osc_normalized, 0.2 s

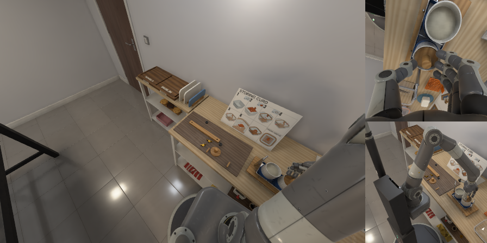R 451 -215 147, 1 -1 -100, 99 14 1, 42, tips 0 -34 176, 30 31 178, 0 32 178, -30 31 178. Base. Camera 3 198 835, 51 34 -79, 55 -83 0

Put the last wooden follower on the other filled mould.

[0.003, 0.064, 0.137, 0.000, 0.000, 0.000, 0.43, 0.000, 0.000, 0.000, 0.000, 0.000, 0.000, 0.000, 0.000, 0.000, 0.000, 0.000, 0.000, 0.000, 0.000, 0.000]
